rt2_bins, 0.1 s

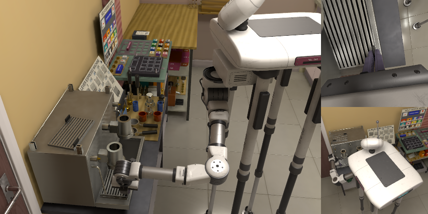R 669 180 91, -3 -34 -94, -97 24 -6, 5. Base. Camera 651 1141 1211, -11 -81 -57, -99 14 0

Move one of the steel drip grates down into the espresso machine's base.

0 128 128 127 131 131 128 255 128 128 128
